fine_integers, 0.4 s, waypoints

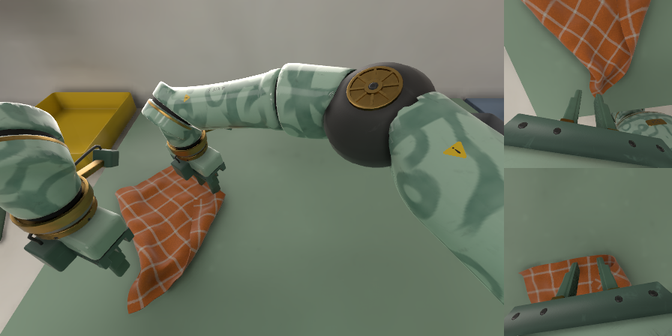R 552 99 884, 15 -12 -98, -63 -77 0, 33. L 344 207 942, 0 0 -100, -38 -93 0, 24. Base. Head 0 44. Camera 187 0 1286, 72 0 -69, 0 -100 0
55236,9907,88375,28865,-10327,2787,3290,34362,20740,94213,30816,-6046,49,2426,0,0,0,-2,7673

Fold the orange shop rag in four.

55236,9899,87867,28869,-10325,2797,3290,35230,22867,97361,30221,-8558,-84,2426,21,-1,0,-9,7695
